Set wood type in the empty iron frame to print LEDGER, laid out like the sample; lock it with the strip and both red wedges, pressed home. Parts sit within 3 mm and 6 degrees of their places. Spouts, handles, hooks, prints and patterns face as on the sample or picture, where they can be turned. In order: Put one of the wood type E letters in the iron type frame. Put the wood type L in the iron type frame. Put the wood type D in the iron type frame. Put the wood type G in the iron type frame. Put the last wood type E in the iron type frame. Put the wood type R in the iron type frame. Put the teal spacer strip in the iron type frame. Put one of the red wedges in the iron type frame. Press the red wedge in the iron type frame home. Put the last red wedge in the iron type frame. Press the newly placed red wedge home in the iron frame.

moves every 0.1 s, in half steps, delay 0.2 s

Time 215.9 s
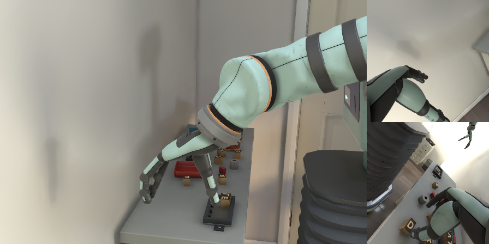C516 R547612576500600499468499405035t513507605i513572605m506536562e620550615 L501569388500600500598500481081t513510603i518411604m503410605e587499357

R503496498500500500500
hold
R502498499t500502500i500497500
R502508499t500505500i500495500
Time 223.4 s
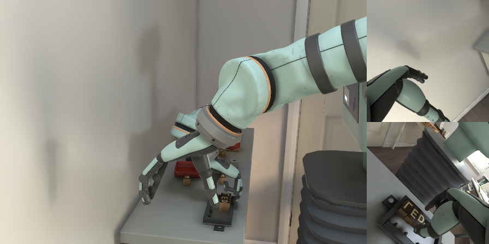C516 R528617484499600501598501480023t512515605i513563606m506537558e549565542 L501569388500600500598500481081t513510603i518411604m503410605e588499357

R507468578498546501500m500500502
R506476605497562499500
R508482618499568498500
R509484623499570498500
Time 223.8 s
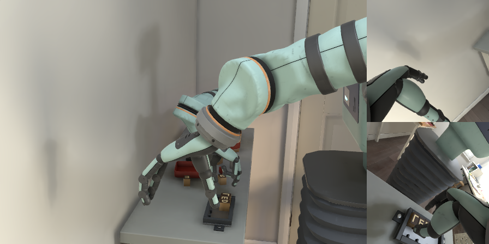C516 R528610497498600500589502455023t513514605i512563606m506536562e550564558 L501569388500600500598500481081t513510603i518411604m503410605e588499357

R507486621499572498500e588506612
R506488619499572498500
R506488619500570500500
R507490621500570500500
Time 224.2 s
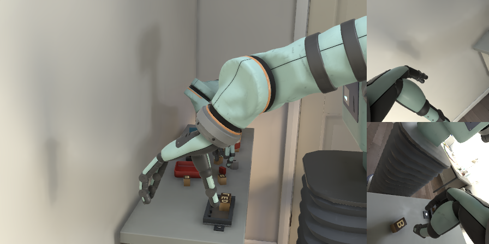C516 R529606527499600500547501412023t513514605i513563606m506537562e572564592 L501569388500600500598500481081t513510603i518411604m503410605e588499357

R507492621499570498500
R507492621499572498500
R506492619500572500500
R508494618500570500500
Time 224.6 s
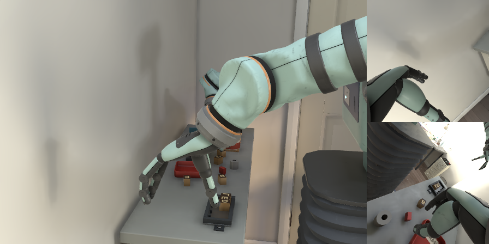C516 R529605553500600500494500400023t513514605i513563606m506537562e594559608 L501569388500600500598500481081t513510603i518411604m503410605e587499357

R508496618500570500500
R506498619500570500500
R506498619500570500500
R506498619501572502500
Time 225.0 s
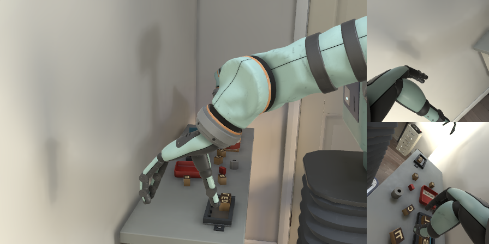C516 R530604576500600500448500414023t513514605i513563606m506537562e608553613 L501569388500600500598500481081t513510603i518411604m503410605e587499357

R506500619501572502500
R507502616500572500500
R508504618502572499500
R506506619502572499500
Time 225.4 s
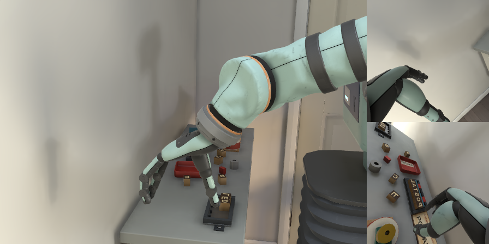C516 R530604603499600499411499454023t513514605i513563606m506537562e620544616 L501569389500600500598500481081t513510603i518411604m503410605e587499357

R506506619500572500500
R505508618500572500500
R507510616502572499500
R507510616503570501500
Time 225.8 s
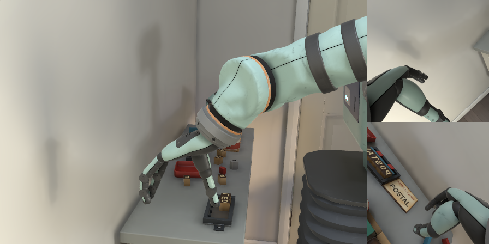C516 R530606630500600499400500507023t513514605i513563606m506537562e622539616 L501569389500600500598500481081t513510603i518411604m503410605e587499357

R505512610503566501500
R505516596502560499500
R503522561502540499500
R501526526502518499500
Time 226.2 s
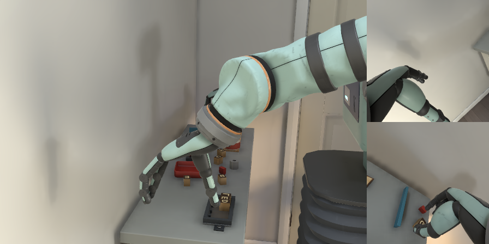C516 R531609655499600499416500555023t513514605i513563606m506537562e617543616 L501569389500600500598500481081t513510603i518411604m503410605e587499357

R502516506502506499500
R502504499
hold
hold
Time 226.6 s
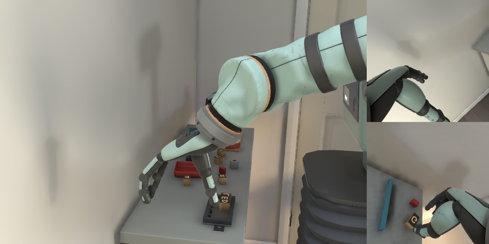C516 R531613661500600500425500566023t513514605i513563606m506537562e612548615 L501569389500600500598500481081t513510603i518411604m503410605e587499357

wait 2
R501496497
R501496497
R501496497
hold
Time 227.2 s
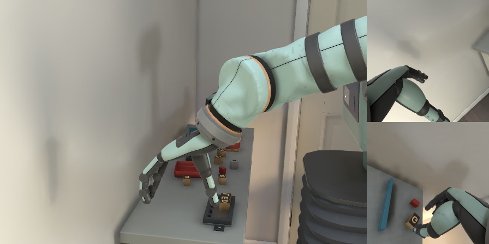C516 R531613661500600500425500566023t513514605i513563606m506537562e612548615 L501569389500600500598500481081t513510603i518411604m503410605e587499357

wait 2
R502506499500502500500t500501500
R502518499
R502524499
R501524497
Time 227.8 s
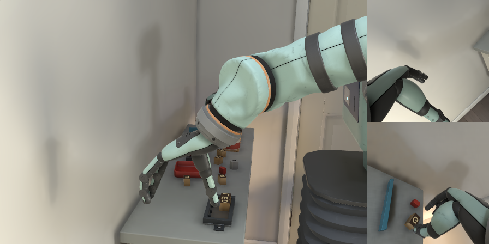C516 R531614660500600500425500566023t513515605i513563606m506537562e612548615 L501569389500600500598500481081t513510603i518411604m503410605e587499357

R502518499
R502514499
R503508498
R502502499
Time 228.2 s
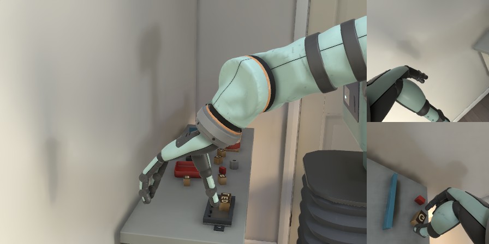C516 R531619660500600500425500566022t513515605i513563606m506537562e611552614 L501569389500600500598500481081t513510603i518411604m503410605e587499357

R502498499
hold
hold
Rt500503500i500496500
Rt500505500i500494500
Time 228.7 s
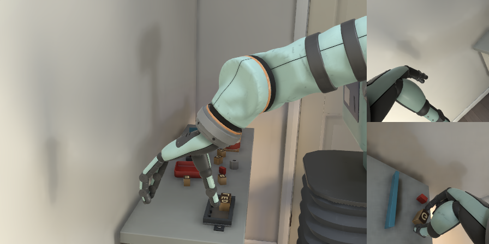C516 R531621660500600500425500566022t513515605i513563606m506537562e611553614 L501569389500600500598500481081t513510603i518411604m503410605e587499357

Rt500505500i500494500
Rt500505500i500494500
Rt499505500i500494500
Rt499501500i500498500
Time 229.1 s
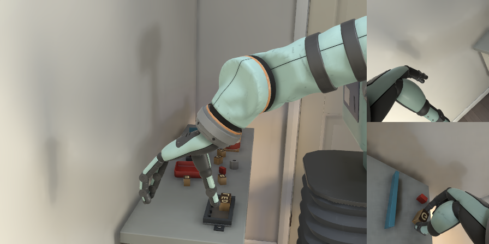C516 R531621660500600500425500566015t513520605i513558606m506537562e611553614 L501569389500600500598500481081t513510603i518411604m503410605e587499357

Rt500505498i501493498m500500499
Rt501511497i502489496m500500497
Rt502514496i502486495
Ri502488496m500500497
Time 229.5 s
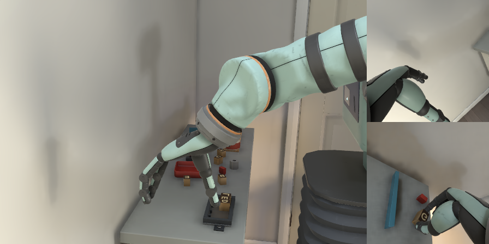C516 R531621660500600500425500566013t512520604i513555605m506537562e611553614 L501569389500600500598500481081t513510603i518411604m503410605e587499357

Rt502515496i502488496m500500497
hold
Ri502487496m500500497
hold
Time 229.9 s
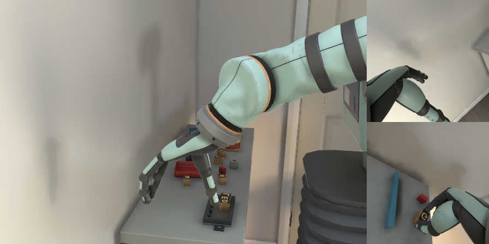C516 R531621660500600500425500566012t513521604i513555605m506537558e611553614 L501569389500600500598500481081t513510603i518411604m503410605e587499357

hold
R502482499m500500498
R502464496500498500500
R501446480500490500500
R499436460500478500500m500501498
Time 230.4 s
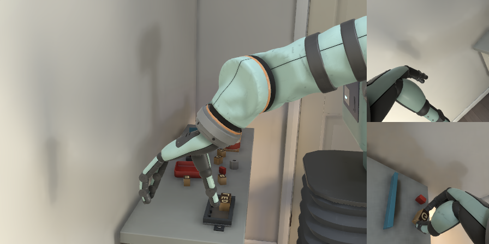C516 R531619660500600500425500566012t513521604i513555605m506537555e611552614 L501569389500600500598500481081t513510603i518411604m503410605e587499357

R498446426500456500500
R496460394500438500500
R496472377498430501500
R496478374497428499500
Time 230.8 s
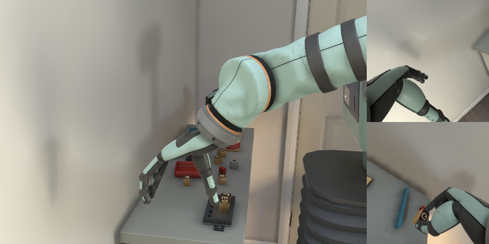C516 R530607645500600501408500540012t513522604i513555605m506538553e619540616 L501569389500600500598500481081t513510603i518411604m503410605e587499357

R495482372497426499500
R494484374497426499500
R494490374498426501500
R494494374498426501500
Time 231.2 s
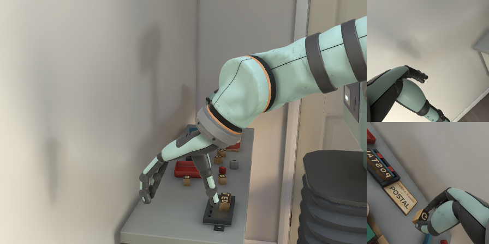C516 R530604621500600501400500494012t513522604i513555605m506538552e622537616 L501569388500600500598500481081t513510603i518411604m503410605e587499357

R495496372497426499500
R495498372497426499500
R494498374498426501500
R494498374500426500500
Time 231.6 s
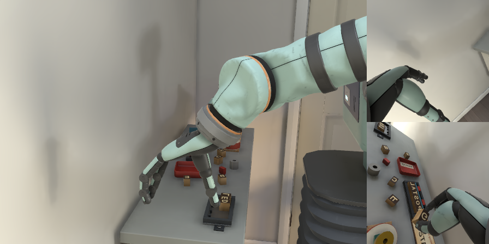C516 R529603594500600501418500442012t513522604i513555605m506538552e619543616 L501569389500600500598500481081t513510603i518411604m503410605e587499357

R494498374499426498500
R495498372497426499500
R495498375498426501500
R495498375500428500500
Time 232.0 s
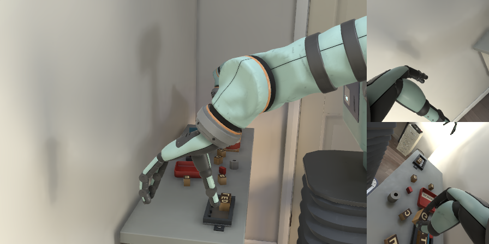C516 R528603563500600500468500405012t513522604i513555605m506538552e601556611 L501569389500600500598500481081t513510603i518411604m503410605e587499357

R495500375499428498500
R495502375499428498500
R496502377500428500500
R496504377498428501500
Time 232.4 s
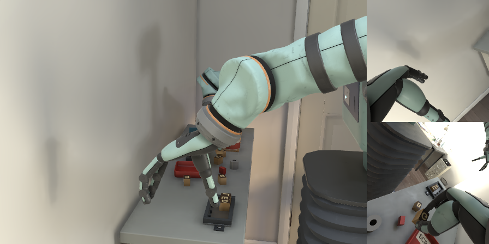C516 R527604539500600500516500401012t513522604i513555605m506538552e584561602 L501569388500600500598500481081t513510603i518411604m503410605e587499357

R496506377498428501500
R496506377500428500500
R497506379500430500500
R497508379498430501500
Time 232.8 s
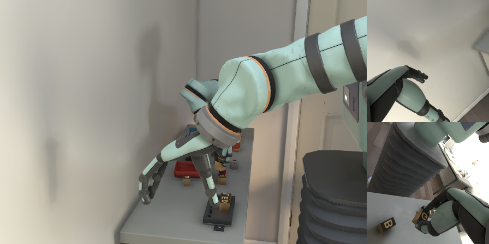C516 R527606511500600500566500425012t513522604i513555605m506538552e562564581 L501569388500600500598500481081t513510603i518411604m503410605e588499357

R498514387499434503500
R498516402499444503500
R499520435498462501500
R503520469498480501500
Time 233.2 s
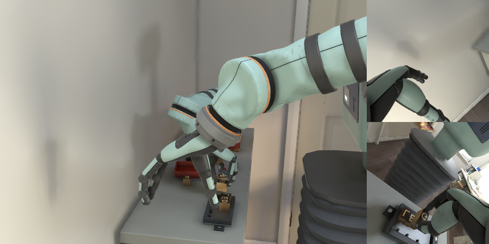C516 R526609485500600501595500468012t513522604i513555605m506538552e548561550 L501569388500600500598500481081t513510603i518411604m503410605e588499357

R502512492
hold
hold
R503496501
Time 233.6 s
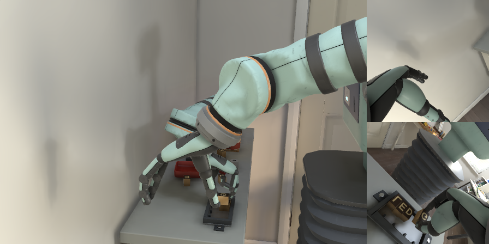C516 R526613479500600500598500482012t513522604i513555605m506538552e547561536 L501569388500600500598500481081t513510603i518411604m503410605e588499357

hold
hold
hold
hold
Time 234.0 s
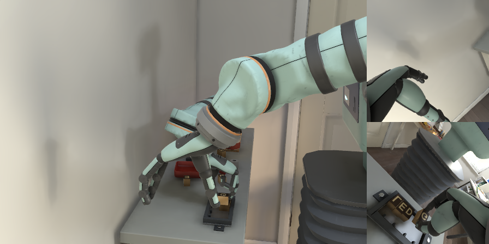C516 R526613478500600500598500481012t513522604i513555605m506538552e547561536 L501569388500600500598500481081t513510603i518411604m503410605e588499357

hold
R506504505
R507512507499500503500
R505514507
R503512505
R502508503
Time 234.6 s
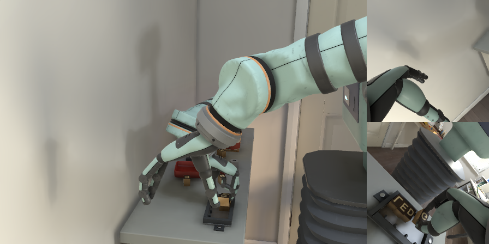C516 R526614479499600500598501481012t513522604i513555605m506538552e548562537 L501569388500600500598500481081t513510603i518411604m503410605e588499357

R504508502
R503510501
R503510501
R505510504
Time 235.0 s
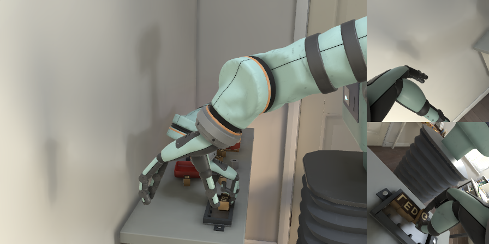C516 R527618480499600500598501481012t513522604i513555605m506538552e549564536 L501569388500600500598500481081t513510603i518411604m503410605e588499357

R505508504
hold
hold
hold
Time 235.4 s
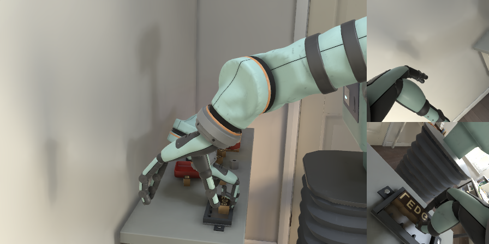C516 R527620480499600500598501481012t513521604i513555605m506538552e549566536 L501569388500600500598500481081t513510603i518411604m503410605e588499357

Rt501507499i501494499
Rt500499500i500499500
Ri500501500
Rt500499500i500502500
Rt500499500i500503500
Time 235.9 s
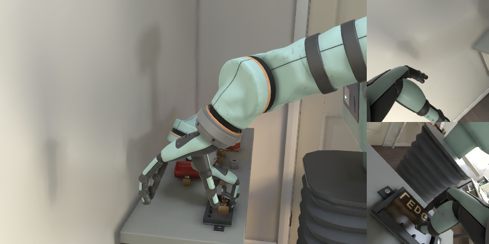C516 R527620480499600500598501481014t513519605i513555605m506538552e549566536 L501569388500600500598500481081t513510603i518411604m503410605e588499357

R504498502t500498500i500504500
Rt500492499i500512500m500499504
Rt500488500i500519500m500498506
Rt500491500i500519500m499499507
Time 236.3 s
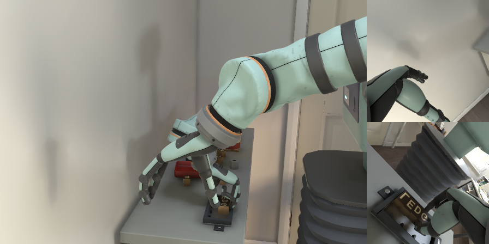C516 R527620480499600500598501481020t513516604i513559605m506538553e549566536 L501569388500600500598500481081t513510603i518411604m503410605e588499357

Ri500507500m499500505
Ri500499500m500500504
Ri500496500
hold
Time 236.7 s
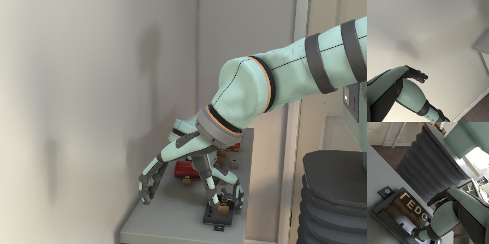C516 R527620480499600500598501481035t513507604i513574605m505536561e549566536 L501569388500600500598500481081t513510603i518411604m503410605e588499357

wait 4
R501494502
R501486502
R504476502
R501466509500506500500
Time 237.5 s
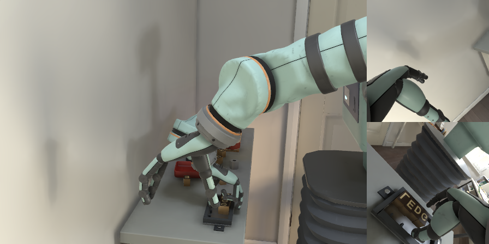C516 R527619480499600500598501481034t513507604i513572605m506536562e549565537 L501569388500600500598500481081t513510603i518411604m503410605e588499357

R494460519500516500500
R484462537499532498500
R475472559499550498500
R468480570500560500500
